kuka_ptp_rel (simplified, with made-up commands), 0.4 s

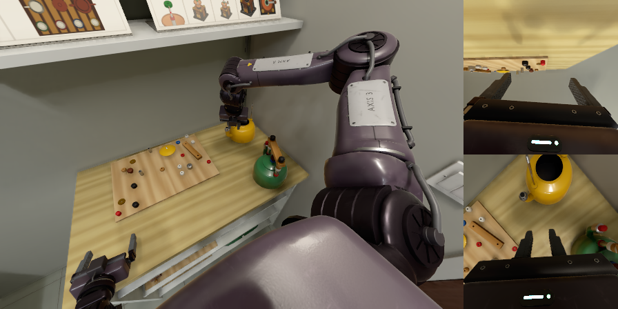R joints 123 51 -132 93 -69 -3 -10, 578 -383 208, 31 -24 -92, -66 -75 -2, 30. L joints -42 10 -3 132 0 -28 0, 427 203 85, 88 -9 -47, 16 98 9, 110. Torso joints 800. Base. Head -35 48. Camera 119 -46 649, 55 -38 -74, -57 -82 0

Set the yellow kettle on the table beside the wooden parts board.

R: PTP_REL {A1 -6.94, A2 8.21, A3 7.23, A4 -4.73, A5 6.42, A6 -3.00, A7 -26.62}
L: PTP_REL {A1 0.01, A2 0.02, A3 0.04, A4 0.20, A5 -0.04, A6 -0.22, A7 0.05}
SET_torso({t1 -1.4})
